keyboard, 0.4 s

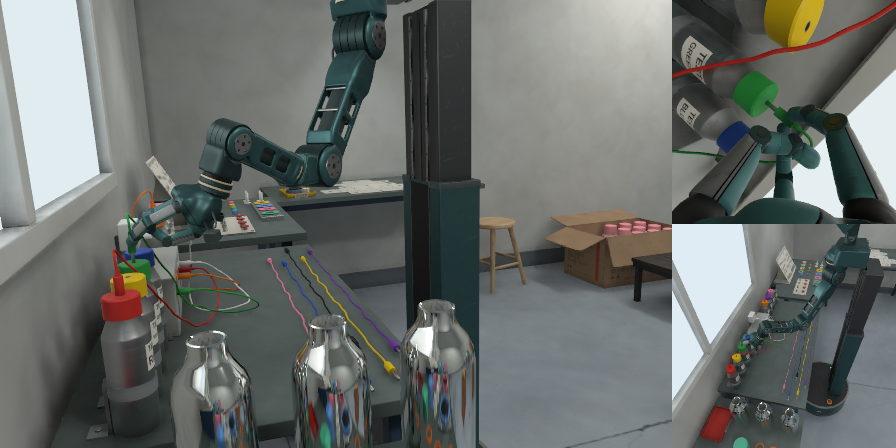R -357 203 923, -86 45 -22, -44 -89 -11, 22, tips 0 30 107, 12 7 152, -12 7 152. Base. Camera 447, -1 20 98, 100 5 0

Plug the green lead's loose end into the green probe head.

> f7 s1 x15
